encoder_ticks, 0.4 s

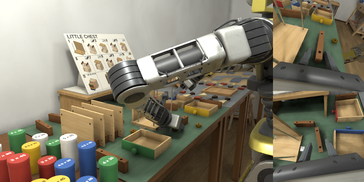R joints 36 62 -56 125 31 -58 -131, 462 -209 88, 66 19 -73, 28 -96 0, 44. L joints 67 47 -113 111 -48 12 -81, 328 19 19, 1 -85 -53, -100 -1 0, 44. Torso joints 437. Base. Camera -81 825 383, 59 -77 -23, -79 -61 0
2454,2753,1407,3472,2401,1386,555,44,2816,2587,761,3306,1500,2189,1126,44,437,0,0,2048

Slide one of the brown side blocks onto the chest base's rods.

2454,2753,1407,3472,2401,1386,555,44,2815,2587,761,3306,1500,2189,1125,0,437,0,0,2048
